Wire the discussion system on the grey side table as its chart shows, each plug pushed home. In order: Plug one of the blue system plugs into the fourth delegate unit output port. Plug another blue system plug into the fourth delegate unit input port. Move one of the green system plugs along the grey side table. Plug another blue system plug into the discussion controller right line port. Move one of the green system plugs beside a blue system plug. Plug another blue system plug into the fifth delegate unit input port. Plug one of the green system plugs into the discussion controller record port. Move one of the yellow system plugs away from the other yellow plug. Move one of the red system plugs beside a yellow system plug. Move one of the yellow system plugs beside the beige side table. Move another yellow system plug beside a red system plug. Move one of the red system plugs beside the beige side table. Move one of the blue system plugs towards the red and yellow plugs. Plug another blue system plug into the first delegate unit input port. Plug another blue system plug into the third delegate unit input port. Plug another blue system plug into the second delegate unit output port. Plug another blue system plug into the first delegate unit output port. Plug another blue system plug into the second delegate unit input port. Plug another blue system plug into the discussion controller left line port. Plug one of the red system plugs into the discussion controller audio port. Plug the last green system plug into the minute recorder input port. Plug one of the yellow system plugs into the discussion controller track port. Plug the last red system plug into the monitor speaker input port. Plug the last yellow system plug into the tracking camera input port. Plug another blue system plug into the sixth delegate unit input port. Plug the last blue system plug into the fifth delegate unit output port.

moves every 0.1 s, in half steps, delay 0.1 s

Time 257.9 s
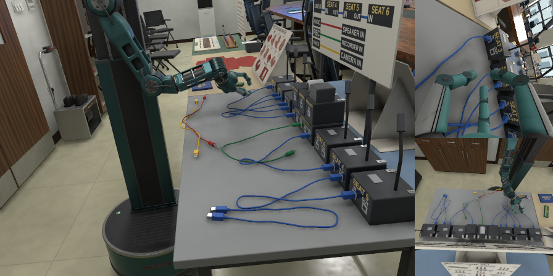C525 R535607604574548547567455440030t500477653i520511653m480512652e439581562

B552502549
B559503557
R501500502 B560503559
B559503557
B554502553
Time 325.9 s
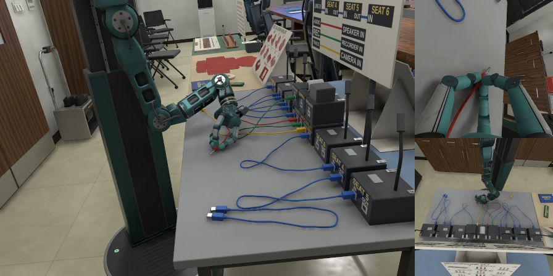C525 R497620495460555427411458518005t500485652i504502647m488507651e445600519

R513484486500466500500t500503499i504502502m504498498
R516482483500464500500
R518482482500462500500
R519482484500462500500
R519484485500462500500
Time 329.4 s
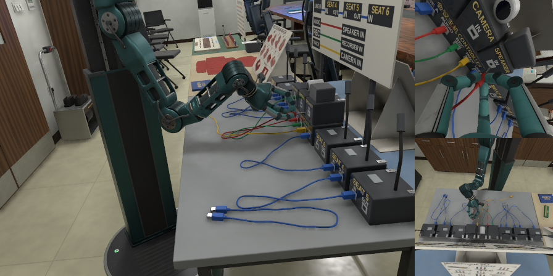C525 R559597496584555502529458414010t500485651i509505650m487507652e464594500

R504504503
R508506503501498502500
R510502502
R509500500
R509500500
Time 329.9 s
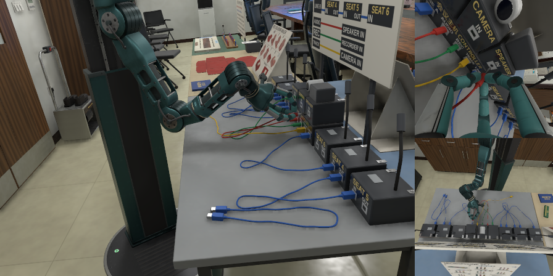C525 R560598496583555503531459414010t500485651i509505650m487507652e465593500

R507498501
R507498501
R507500501
R507500501
R506500499
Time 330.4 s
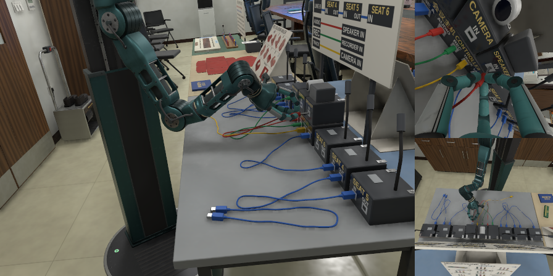C525 R562598496583555503530459414010t500485651i509505650m487507652e467593500

R506500499
R507500501
R507500501
R504500500
R503498501
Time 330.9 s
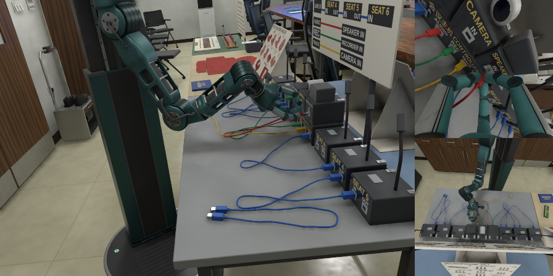C525 R564598496583555503530459414010t500485651i509505650m487507652e468592500

hold
R502500499
hold
Rt500502499m503498498
Rt500501500m501499500
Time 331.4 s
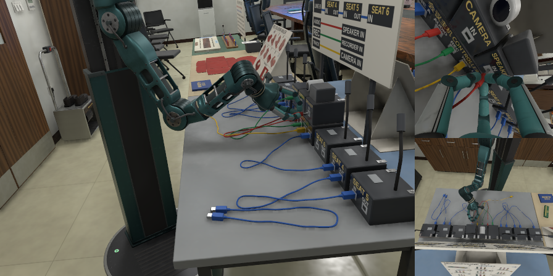C525 R564597496583555503530459414010t500485651i509505650m487508652e469592500

Rt500499500m499500500
Rt500499500i501501500m499501500
Rt500498500i502501500m498501500
Rt500498500i503502500m498501500
Rt500498500
Ri504502501m498501500
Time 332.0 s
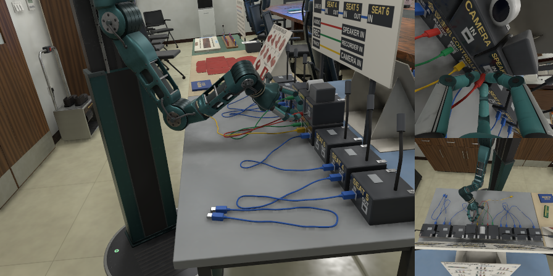C525 R565597496583555503530459414016t500482652i511506649m484509652e469592500

Rt500498500i505503502
Ri505503502
hold
Ri502501501m499501500
hold
R498500501t500499501i502501501
R489504501
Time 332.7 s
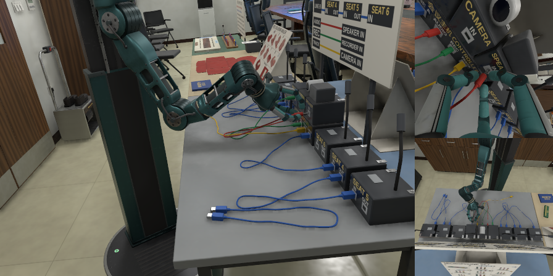C525 R565597496583555503530459414024t500480652i517510652m482510652e469592500

R482508500497502499500
R479508499
R480506501
R489504501
hold
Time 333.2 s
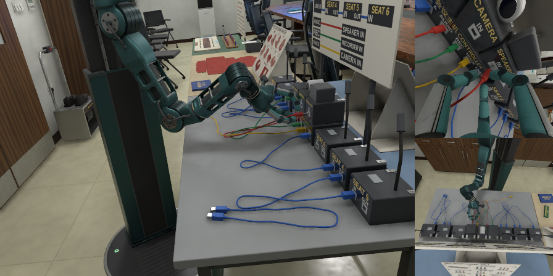C525 R560599496584555502529458414026t500479653i519511652m482510652e465594501

hold
Rt500504500i498499500m502499501
Rt500506500i496497500m504498501
Rt500506500m504498500
Rt500506500i495497500m505497500
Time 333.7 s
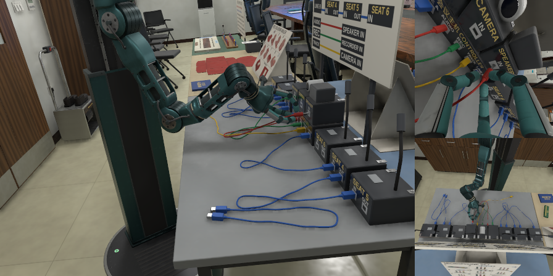C525 R560599496584555502530458414019t500483653i516509653m484509653e464594501

Rt500506500i495497500m505497500
Ri495497500m505497500
Rt500502499i498499499m502499499
Rt500503498i496498497m504498497
hold
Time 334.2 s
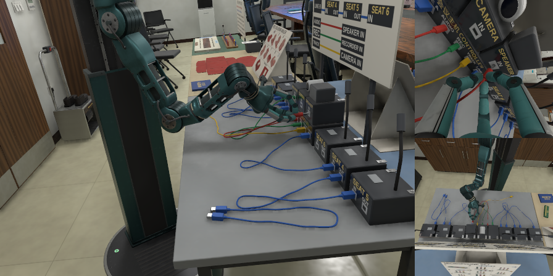C525 R560599496584555502529458414008t500489653i512507653m489506653e464594501

R505496497t500504499i495497498m505497498
R510492497497500499500
R512494501486500498500
R513496504477500499500t500504498
R514496502495500498500
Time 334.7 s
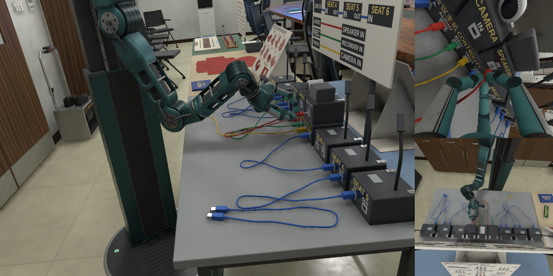C525 R561598496584555498530452418006t500490653i511506652m490506653e466593501

R514498497521500501500
R514498493534500500500
R514498493531500499500
R517498498505500497500
R519498501478500498500
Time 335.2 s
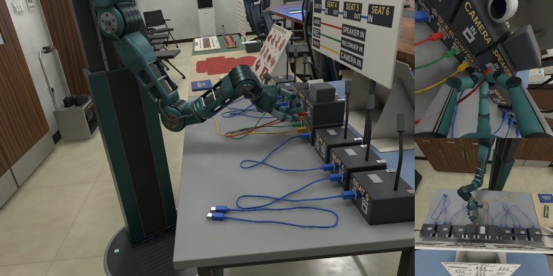C525 R563598496583555508530467411006t500489653i510506652m490506652e467592499

R521498505465500498500
R522498504469500496500
R525498500494500497500
R523498497520500499500
R520498494533502499500
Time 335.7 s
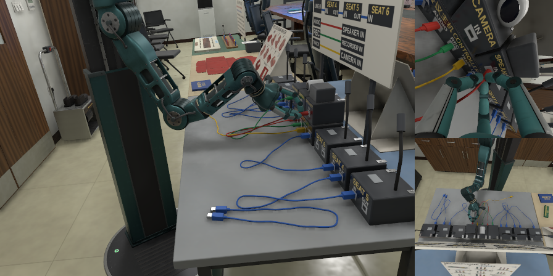C525 R565598496583555499530453417006t500490652i510506652m490506653e469592501

R517498493533502499500
R516496496508500498500
R516496501478500498500
R516498505464500496500
R515498503467500497500
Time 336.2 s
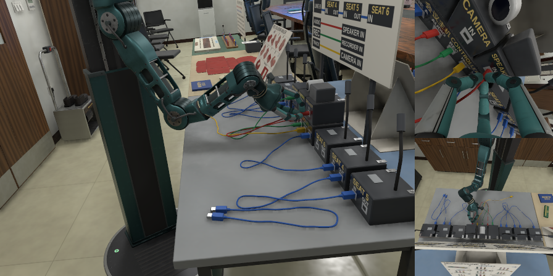C525 R566598496583556502530458415006t500489652i510506652m490506652e470591499

R516498501494500497500
R514498497519500497500
R509498495519500497500
R505500497
R501500497
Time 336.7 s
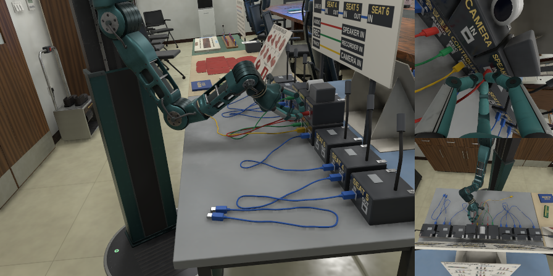C525 R566598496583555502530458415006t500489652i510506652m490506653e469591500

R497500499
hold
R499500498
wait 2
Rt500503499i498499499m504498498
Rt500498499i502501499m499500498
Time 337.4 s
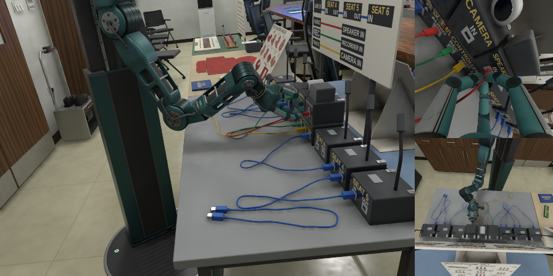C525 R565598496584554502530457415006t500489653i510506652m490506653e468592500

Rt500493499i506504500m495503499
Rt500491500i507504501m493504500
hold
hold
hold
